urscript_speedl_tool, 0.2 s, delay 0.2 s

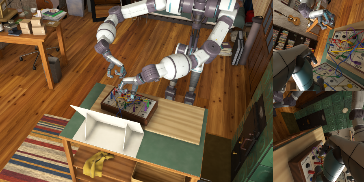R -100 1081 1375, -3 78 -63, 100 -2 -8, 23, tips 24 28 134, 25 87 135, 9 55 89. L -34 993 1082, -36 87 -35, 69 0 -72, 35, tips 23 -20 140, 23 -96 141, 9 -54 93. Base. Camera 2044, 3 66 75, 100 -4 0

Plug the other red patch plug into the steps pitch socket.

speedl(in_tool([0.015, 0.000, -0.026, 0.03, 0.23, -0.03]), a=5) # right
rq_move(178) # right
set_thumb([-0.004, 0.008, -0.008]) # right
set_index([0.000, 0.000, 0.000]) # right
set_middle([0.000, 0.000, 0.005]) # right
speedl(in_tool([0.000, 0.000, 0.000, 0.00, 0.00, 0.00]), a=5) # left
rq_move(180) # left
set_thumb([0.000, 0.000, 0.000]) # left
set_index([0.000, 0.000, 0.000]) # left
set_middle([0.000, 0.000, 0.000]) # left
set_base([0.000, 0.000, 0.00])
